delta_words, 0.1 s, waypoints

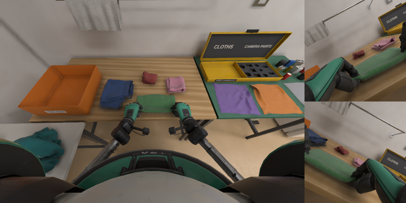R 127 542 293, -23 85 48, -1 -49 87, 2, tips 16 35 125, 22 51 126, 4 51 125, -12 54 120, -28 53 109. L -71 542 292, 22 85 48, -1 50 -87, 2, tips 15 -36 124, 21 -53 126, 5 -53 126, -12 -50 120, -28 -49 109. Base. Head 0 54. Camera 570, 0 84 54, 100 0 0

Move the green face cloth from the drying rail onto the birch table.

R right 0 tipnear 1 close 1t502529488i497482492m500493496r500501500l500500500 L right 0 tipnear 1 close 2t503475489i498515494m500509496r500499500l500500500 B500501500
